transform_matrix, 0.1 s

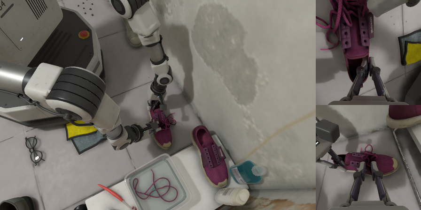R 600 -97 108, 47 59 -66, 65 -74 -20, 15. L 542 2 62, -12 -32 -94, -85 -46 26, 4. Camera 648 -360 947, -8 40 -91, 95 32 5
right matrix: 0.605 0.646 0.466 0.600 0.334 -0.737 0.588 -0.097 0.723 -0.200 -0.661 0.108; gripper: 0.015
left matrix: 0.517 -0.847 -0.120 0.542 -0.829 -0.462 -0.316 0.002 0.213 0.263 -0.941 0.062; gripper: 0.004

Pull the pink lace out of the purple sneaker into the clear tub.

right matrix: 0.531 0.743 0.408 0.602 0.440 -0.653 0.617 -0.096 0.724 -0.148 -0.673 0.107
left matrix: 0.517 -0.847 -0.122 0.540 -0.829 -0.461 -0.315 0.003 0.211 0.264 -0.941 0.058; gripper: 0.000
